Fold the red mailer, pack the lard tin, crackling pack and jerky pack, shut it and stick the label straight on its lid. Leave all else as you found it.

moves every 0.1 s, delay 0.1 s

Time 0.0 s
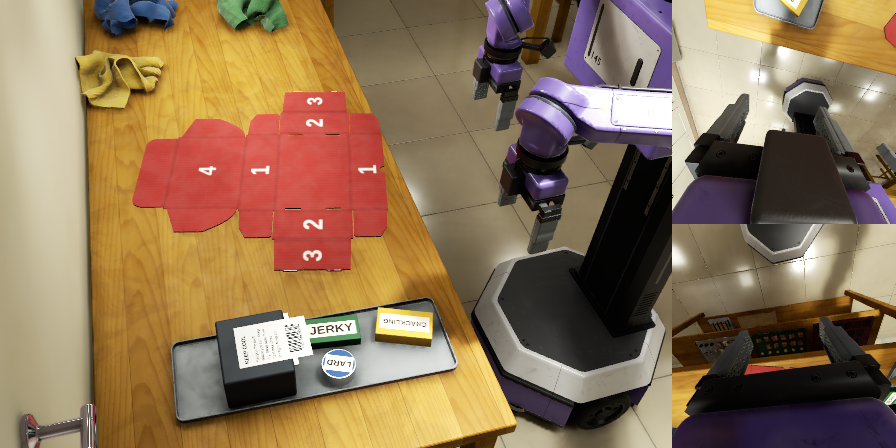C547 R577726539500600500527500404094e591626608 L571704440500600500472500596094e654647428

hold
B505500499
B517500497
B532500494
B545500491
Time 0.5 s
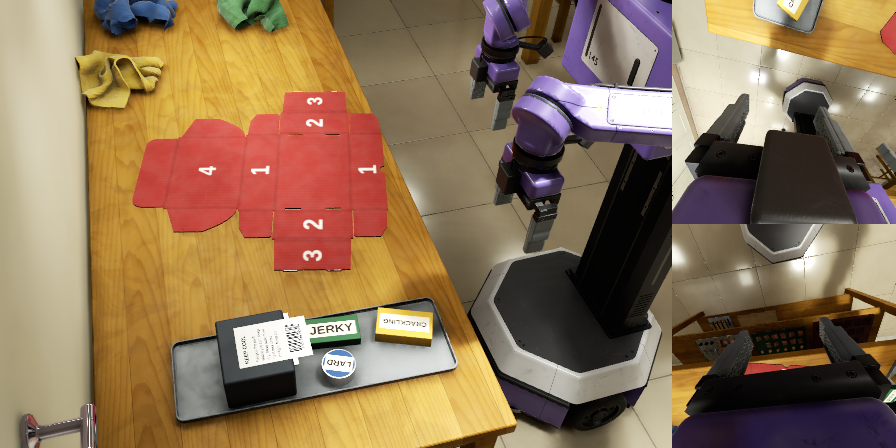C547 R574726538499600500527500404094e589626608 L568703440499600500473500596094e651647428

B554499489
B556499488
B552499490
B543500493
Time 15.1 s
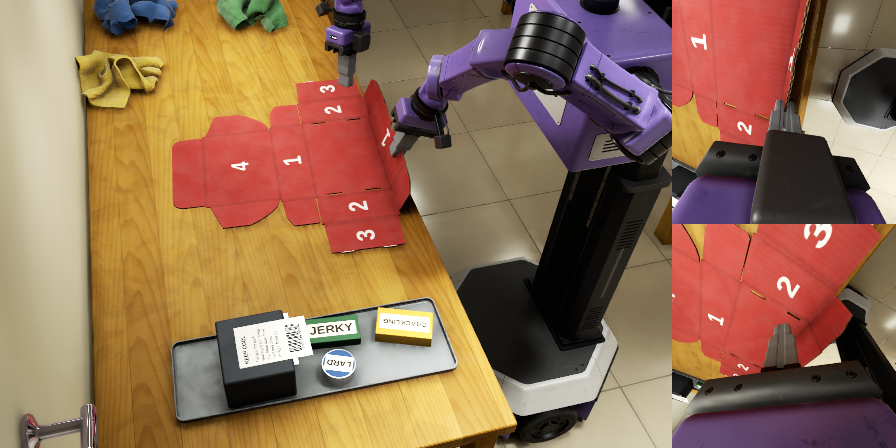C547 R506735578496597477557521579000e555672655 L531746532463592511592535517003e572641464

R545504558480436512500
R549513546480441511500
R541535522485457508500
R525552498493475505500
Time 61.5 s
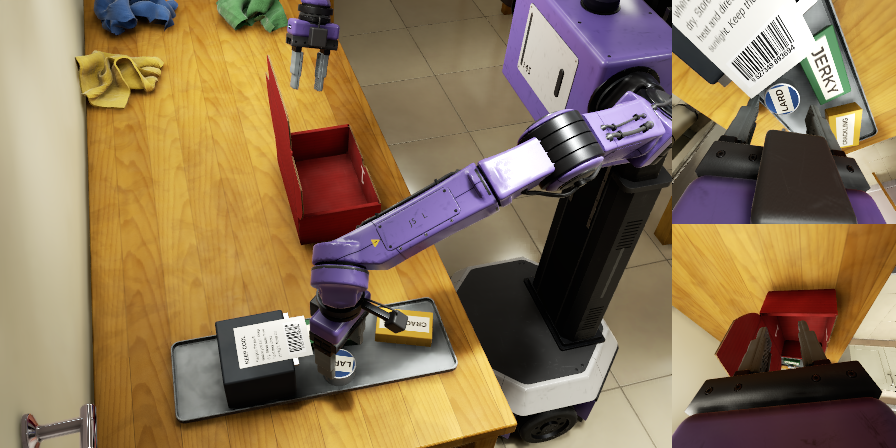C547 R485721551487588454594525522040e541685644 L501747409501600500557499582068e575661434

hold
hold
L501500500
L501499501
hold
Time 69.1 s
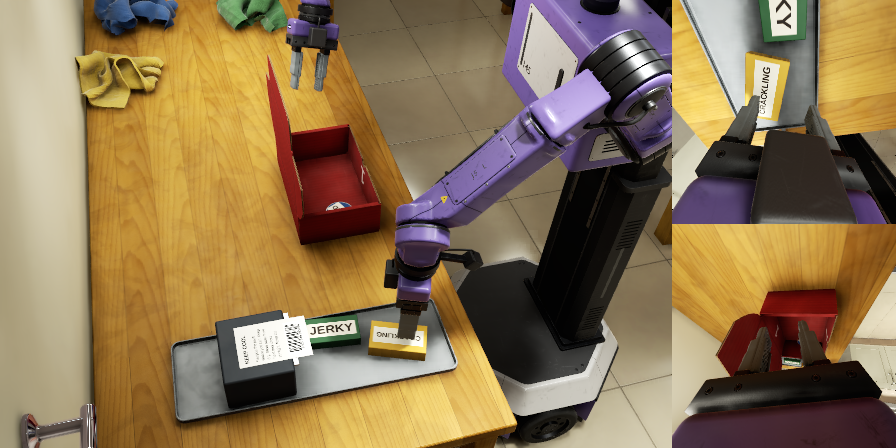C547 R485721552487588454594525522040e541685644 L530748429497600500512500599067e591635441

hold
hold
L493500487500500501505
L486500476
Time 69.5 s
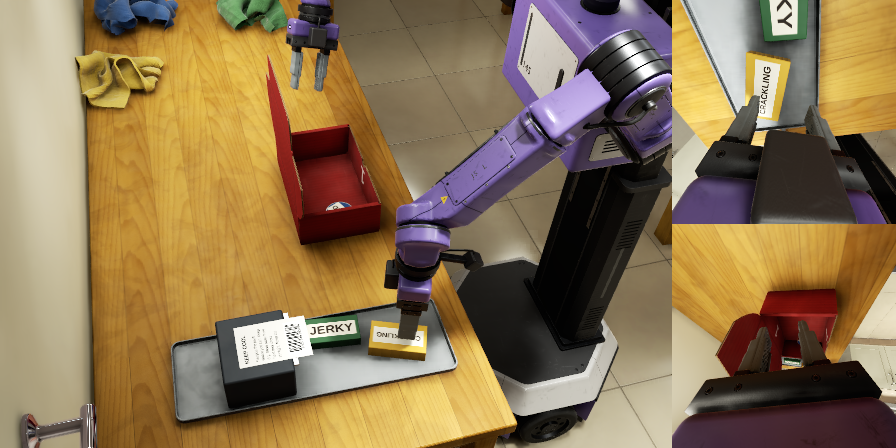C547 R485721552487588454594525522040e541685644 L530748429497600500512500599067e591635441

L486500475501500502500
hold
hold
hold
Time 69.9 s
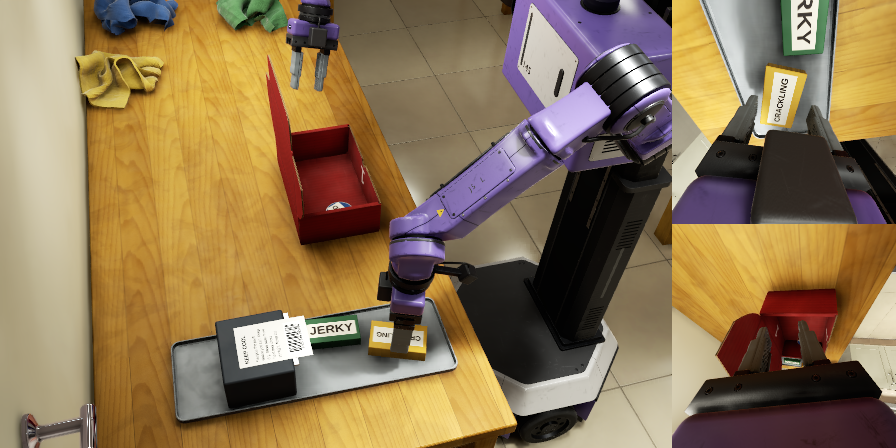C547 R485721551487588454594525522040e541685644 L526748422495600501512499599072e591639438

hold
hold
hold
hold
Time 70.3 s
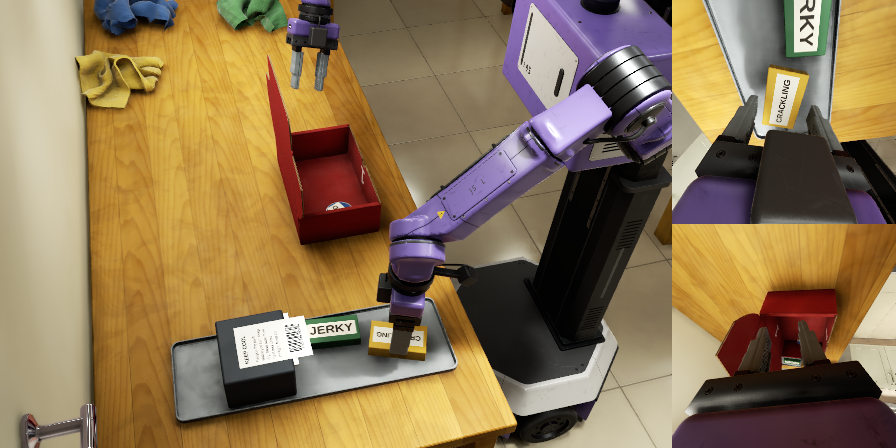C547 R485721552487588454594525522040e541685644 L526748422495600501512499599072e591639437

L500509500500501500497
L499518501499501500496
L499524501
L499524500500500500497
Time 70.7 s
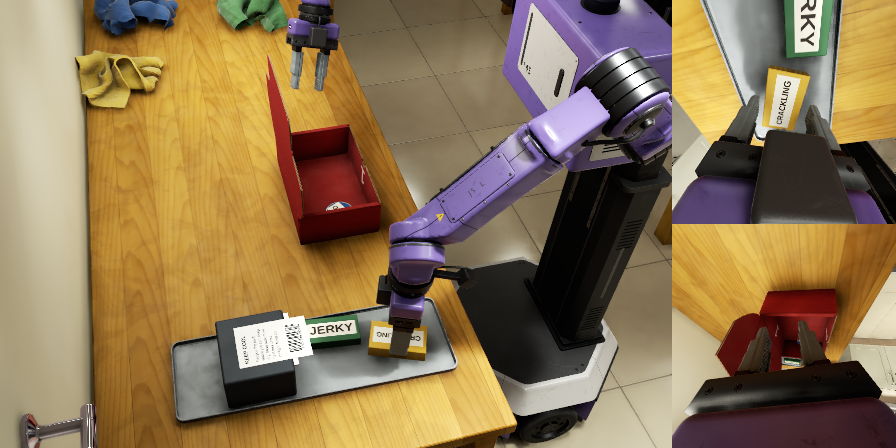C547 R485721552487588454594525522040e541685644 L526751422495600501512500599068e588641437

L500516500
L500509500500500500497
hold
hold
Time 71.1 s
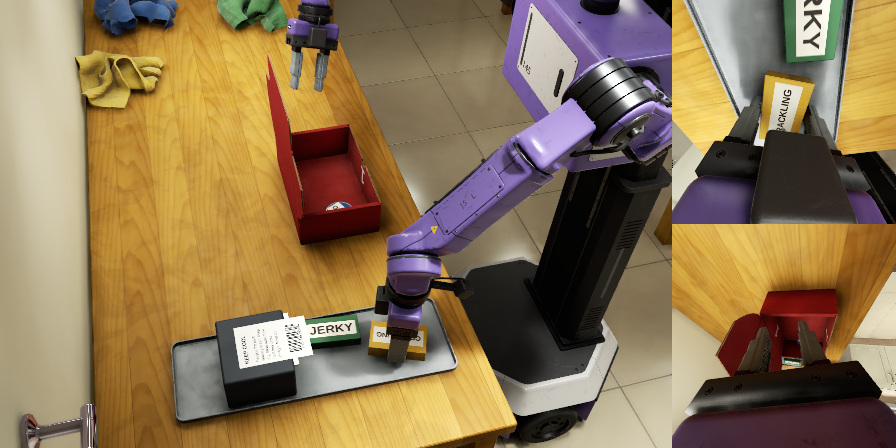C547 R485721552487588454594525522040e541685644 L525756422495600501513500599062e586643437

L500500500
hold
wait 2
L500500500500500500497
L500500500500500500496
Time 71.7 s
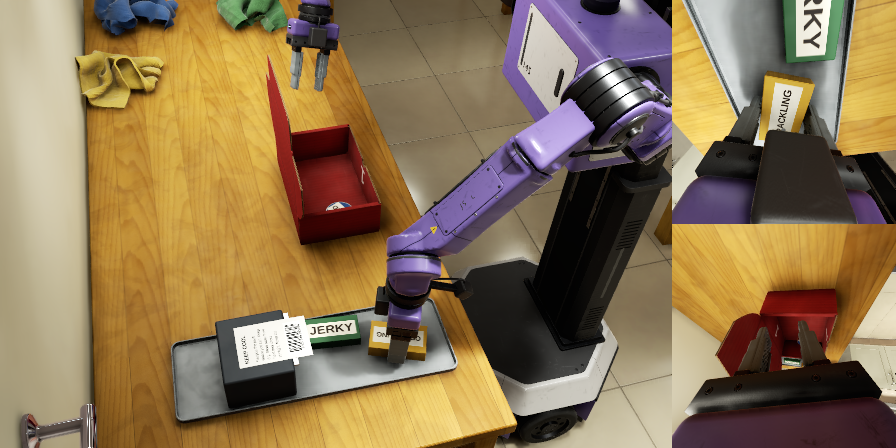C547 R485721552487588454594525522040e541685644 L525756422495600501513500599061e586643437

hold
L500500500500500500497
hold
L500500500500500500497
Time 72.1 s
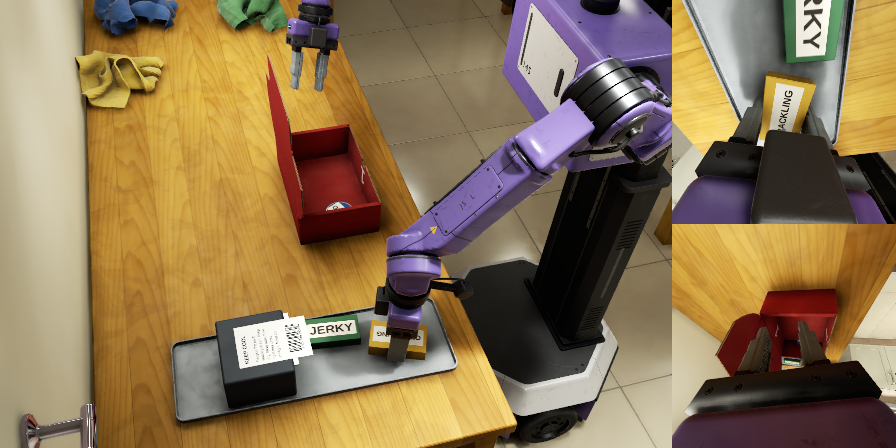C547 R485721552487588454594525522040e541685644 L525756422495600501513500599054e586643437

hold
hold
L500500500500500500496
L500500500500500500509
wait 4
R499494501497508489500 L500485500e509494498
R498488502494517477500 L499469503500499500500
R498482503491524467500 L492450517500497500500
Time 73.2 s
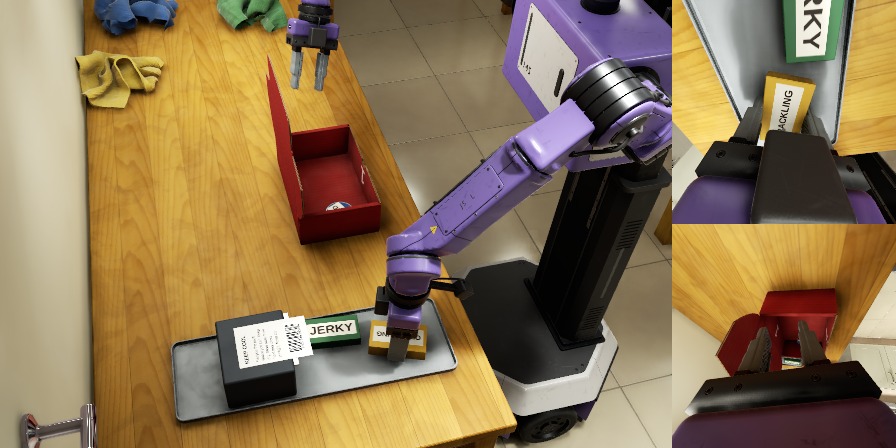C547 R485720552490588453596521518040e541684643 L525755422495600501512500599054e588641437

R498480503490527463500 L484440536500495500500
R497479503489528462500 L477443556500493500500
R497479504489528461500 L474453571500491500500
R496479503489528461500e497498495 L474466582500489499500
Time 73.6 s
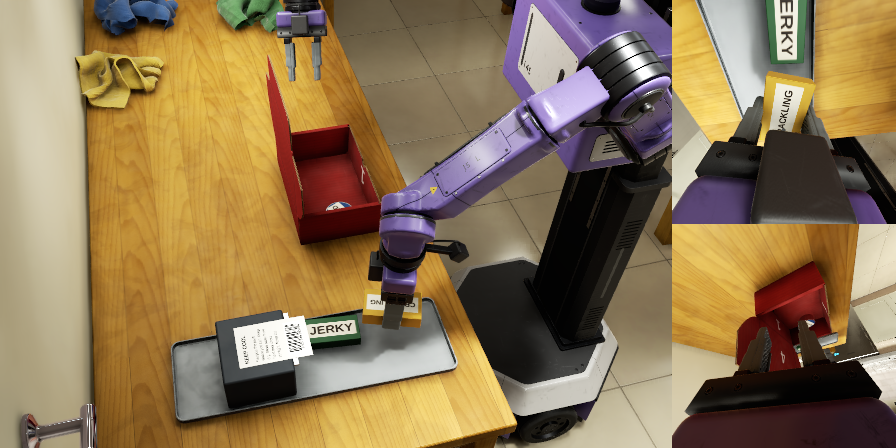C547 R484715552509583445598482489040e539681641 L520738433495600500507500600054e590633447

R497479503490528461500e498501497 L474476588501488499500
R497479502490528462500 L474485593501488500500
R497479503490528462500 L474491595501489500500
R497480503489528462500 L473497598501490500500
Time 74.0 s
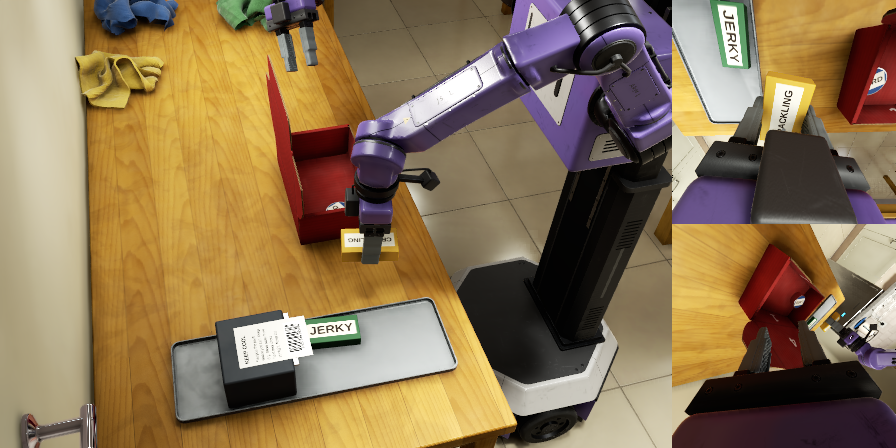C547 R483709553521571433579447468040e538681640 L512730456495600499496500600054e586630460

R497479504489528461500 L471500601501491500500
R497479503489528461500 L470502602500492500500
R497480503490527463500 L470504602500493500500e473527546
R498485502492520473500 L471505598501494501500e470534532
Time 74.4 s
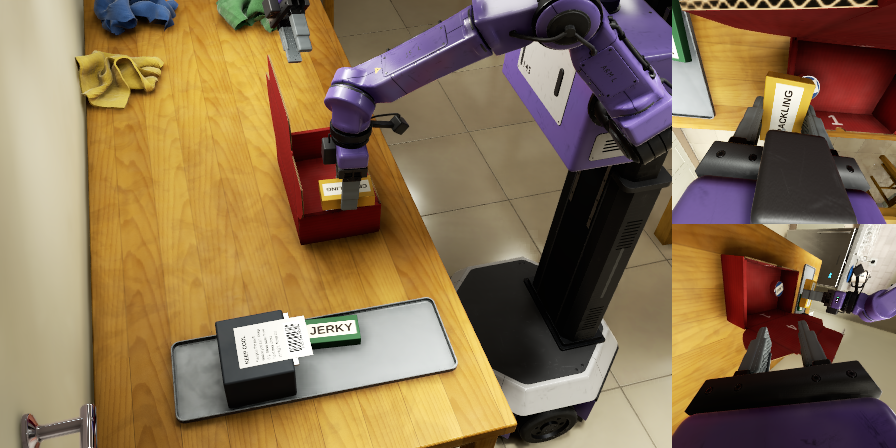C547 R482702554524551418532415457040e541682643 L502729490496600498484501599054e575635482

L472508592501494501500e468542521
L473517579501494501500e466549516
L475530566501495501500e466556514
L481552545e467560505
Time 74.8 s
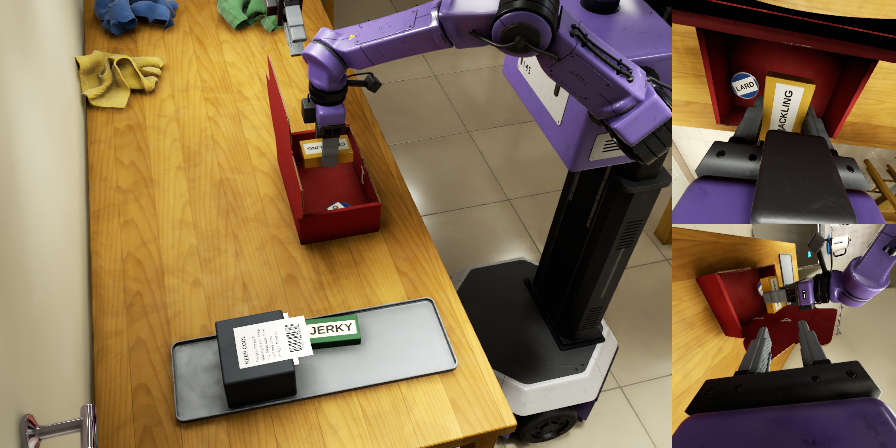C547 R482699555522542412510409459040e542682645 L493733518496600498478501598054e565649489

L488569526e471561496
L494566511e479550493
L497550502
L499529499
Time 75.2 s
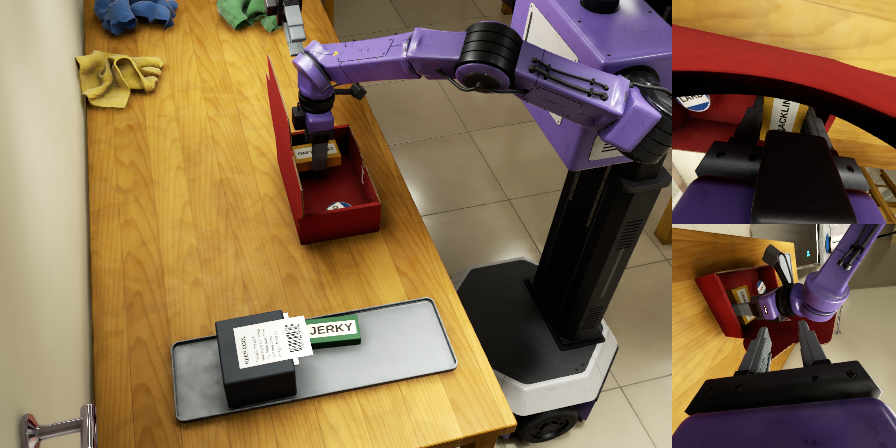C547 R482699555521542412510409459040e542682645 L489751528496600499476501597054e557665488

L500514498500500501510
hold
L500502499
hold
